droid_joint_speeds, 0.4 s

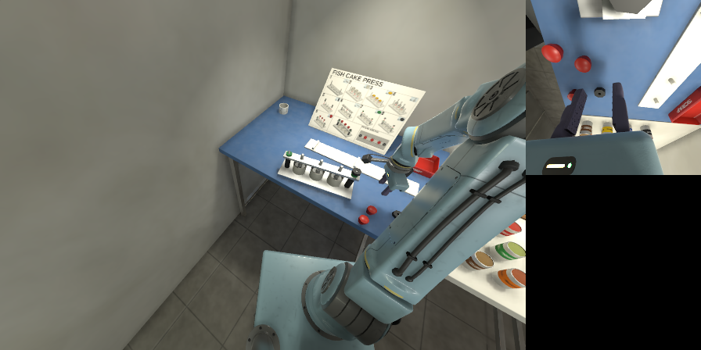R joints 30 22 5 118 -16 46 60, 439 -192 115, 0 -2 -100, 100 -9 0, 40. Torso joints 507. Camera 14 194 637, 61 8 -79, 13 -99 0

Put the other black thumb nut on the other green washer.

[0.57, 0.20, 0.19, 0.12, -0.05, -0.36, -1.15, 0.44, 0.000]
